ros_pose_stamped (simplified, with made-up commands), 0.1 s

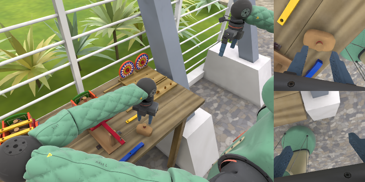R 450 -439 301, 0 0 -100, 0 -100 0, 110. L 531 78 81, 0 0 -100, -91 -42 0, 44. Base. Camera 103 526 833, 54 -50 -67, -68 -73 0
right_pose: {position: {x: 0.4497, y: -0.4395, z: 0.3015}, orientation: {x: -1.000, y: 0.000, z: 0.001, w: 0.000}}
right_gripper: {position: 0.1100}
left_pose: {position: {x: 0.5315, y: 0.0780, z: 0.0810}, orientation: {x: -0.843, y: 0.538, z: 0.000, w: 0.000}}
left_gripper: {position: 0.0437}
base: {forward: 0.0000, left: 0.0000, turn_left: 0.000}

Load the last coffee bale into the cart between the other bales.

right_pose: {position: {x: 0.4499, y: -0.4394, z: 0.3014}, orientation: {x: -1.000, y: 0.000, z: 0.001, w: 0.000}}
left_pose: {position: {x: 0.5315, y: 0.0782, z: 0.0608}, orientation: {x: -0.840, y: 0.542, z: 0.000, w: 0.000}}
base: {forward: 0.0001, left: 0.0000, turn_left: 0.000}
